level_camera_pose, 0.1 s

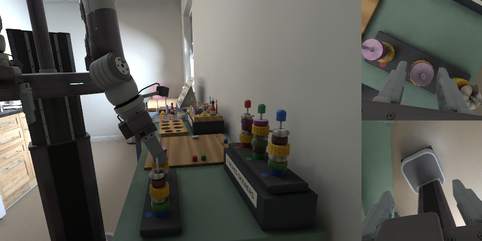R -424 86 451, 0 100 0, -94 0 -34, 94. L -65 191 458, 37 92 15, 34 1 -94, 46. Base. Camera 317, -1 23 97, 100 4 0
R394522363500600500406500466094 L484548364537592515534501406046 B500500500

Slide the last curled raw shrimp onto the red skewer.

L484544364
